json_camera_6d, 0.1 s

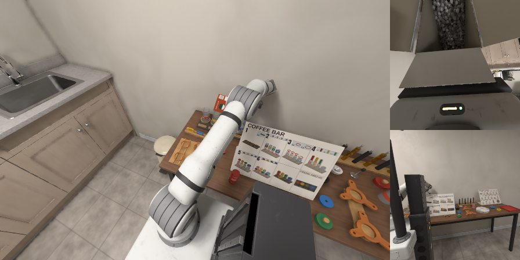R 229 -169 886, -72 26 65, -33 69 -64, 51. Base. Head -66 47. Camera 757, 0 -68 -73
{"arm": {"position": [0.229, -0.169, 0.886], "rotation": [0.612, 0.676, 0.411, -0.332, 0.691, -0.642], "gripper": 0.051}, "base": [0.000, 0.000, 0.000], "head": [-1.149, 0.820]}

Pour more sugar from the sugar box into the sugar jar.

{"arm": {"position": [0.220, -0.172, 0.886], "rotation": [0.675, 0.648, 0.353, -0.331, 0.694, -0.639], "gripper": 0.046}, "base": [0.000, 0.000, 0.000], "head": [-1.148, 0.820]}
